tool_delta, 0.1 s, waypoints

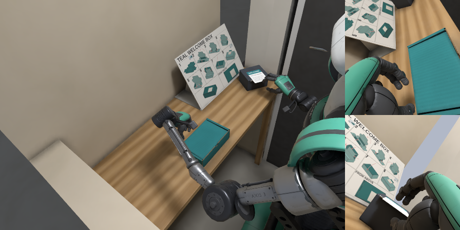R 377 826 988, -44 54 72, -30 -84 45, 30, tips 15 24 125, 24 69 126, 6 69 125, -10 40 66, -21 39 60. L -47 784 678, 0 100 0, -43 0 -90, 33, tips 15 -23 124, 24 -70 125, 7 -71 125, -10 -40 66, -21 -40 60. Base. Camera 910, -9 70 71, 99 13 0

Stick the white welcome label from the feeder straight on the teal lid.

R492514528500501499499t500499500i500499500m500500500r500500500l500500500 L501499500500500499501t500500500i500500500m500500500l500500500 B500500500
